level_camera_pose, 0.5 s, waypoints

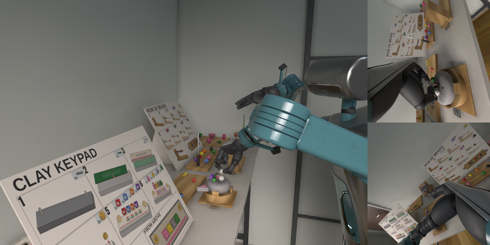R 255 96 1011, -55 12 -83, -75 39 54, 96, tips 15 -12 123, 21 106 124, 4 106 125. L 119 322 850, -47 85 -22, 43 0 -91, 5, tips 18 -32 107, 19 -60 108, 6 -44 65. Camera 408, 0 18 98, 100 0 0
R564524503445512417425539554096t500500500i500500500m500500500 L530580463453585478543500409005t500500500i500500500m500500500

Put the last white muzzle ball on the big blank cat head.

R564524503445511417425538554096 L530581463452586481542504410000t500497498i501505498
